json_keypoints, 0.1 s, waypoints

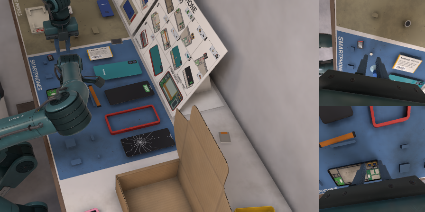R 364 -57 29, 0 -1 -100, 2 -100 1, 35. L 389 224 52, -1 0 -100, 100 0 -1, 24. Base. Camera 210 -1015 1151, 28 60 -75, 94 -35 8
{"right": {"points": [363.9, -55.6, 148.6, 363.8, -29.1, 28.3, 365.0, -84.3, 28.8]}, "left": {"points": [390.2, 224.3, 172.4, 410.7, 224.4, 52.2, 366.8, 224.3, 52.7]}, "base": [0.0, 0.0, 0.000]}

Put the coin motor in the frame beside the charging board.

{"right": {"points": [362.7, -61.1, 205.5, 369.0, -14.1, 85.1, 356.9, -110.2, 85.9]}, "left": {"points": [387.7, 225.6, 153.9, 408.3, 225.6, 33.7, 364.5, 225.5, 34.2]}, "base": [-0.1, -0.1, 0.000]}
